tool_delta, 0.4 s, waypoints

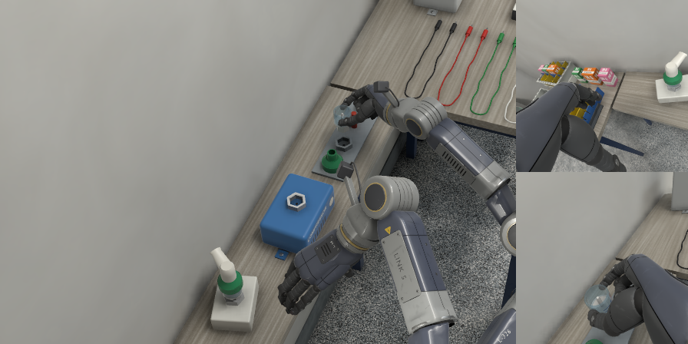R 43 1382 1358, -80 59 11, 14 0 99, 21, tips 15 23 124, 15 72 125, 6 45 63, -10 43 56, -22 42 51. L -34 1222 805, -5 100 6, 94 3 35, 96, tips 15 12 123, 21 -106 124, 4 -106 125, -13 -107 122, -28 -104 102. Base. Camera 1497, -8 75 65, 99 11 0

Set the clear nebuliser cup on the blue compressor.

R534444480500500500485t502516496i502484496m500500500r500500500l501500500 L500500500500500500500 B500500500
